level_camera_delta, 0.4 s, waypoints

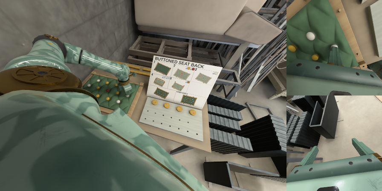R 398 823 -380, 71 68 22, 10 21 -97, 110. L -119 562 421, 0 100 0, 49 0 -87, 0. Base. Head 43 54. Camera 1479, 0 81 58, 100 0 0

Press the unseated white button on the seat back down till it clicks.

R500500500 L500509500500500500501 B500500500
